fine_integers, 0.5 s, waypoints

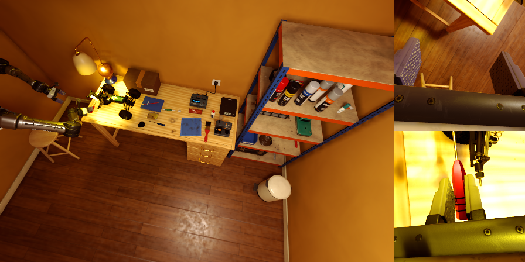R 481 -205 840, 79 3 -61, 33 -86 39, 17. L 415 8 934, 30 -50 -82, -71 -68 16, 94. Base. Camera 184 -1498 2287, 39 20 -90, 52 -86 3
48069,-20532,84036,25445,7196,12723,1660,41487,819,93428,24925,-9950,6785,9400,0,0,0

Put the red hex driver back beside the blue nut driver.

47921,-20057,83825,22159,8221,12021,0,41478,842,93421,24927,-9948,6782,9400,2,-15,0
